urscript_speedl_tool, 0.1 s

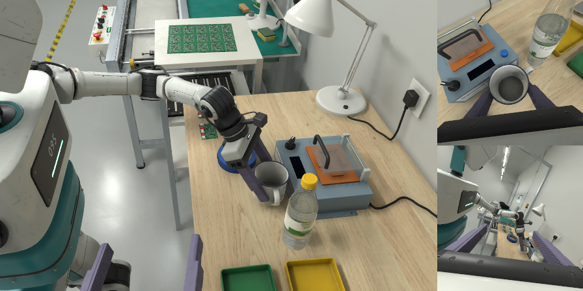R -97 462 279, 6 7 100, 97 -24 -5, 128. L 127 698 611, 50 85 -19, -36 0 -93, 81. Camera 1648, 0 68 73, 100 0 0

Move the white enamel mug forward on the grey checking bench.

speedl(in_tool([0.000, 0.000, 0.000, 0.00, 0.00, 0.00]), a=5) # right
rq_move(0) # right
speedl(in_tool([0.016, 0.000, -0.031, 0.00, 0.00, 0.00]), a=5) # left
rq_move(121) # left
